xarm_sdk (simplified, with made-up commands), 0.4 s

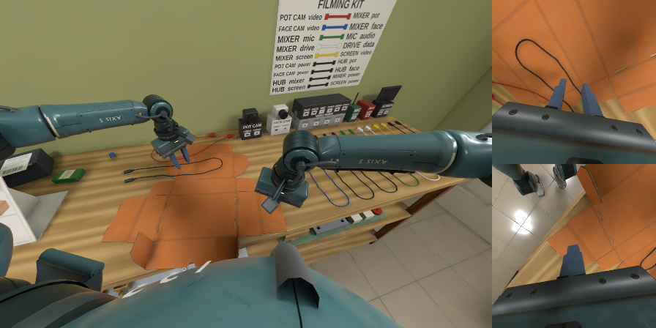R 360 3 109, 1 16 -99, 10 98 16, 0. L 481 334 99, 5 -3 -100, -89 45 -6, 30. Base. Head 12 44. Camera 109 17 508, 70 15 -70, 21 -98 0
right.set_servo_cartesian([359.9, 2.6, 108.5, 171.0, -0.4, 174.1])
right.set_gripper_position(0)
left.set_servo_cartesian([481.2, 334.3, 98.7, -176.8, -0.1, -116.8])
left.set_gripper_position(232)
base.move(0.0, 0.0, 0.0)
head.move(12.3, 44.1)

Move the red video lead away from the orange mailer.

right.set_servo_cartesian([360.0, 2.7, 108.6, 171.0, -0.5, 174.2])
left.set_servo_cartesian([545.8, 417.1, 92.2, -179.4, 0.8, -72.6])
base.move(0.0, -0.1, 0.0)
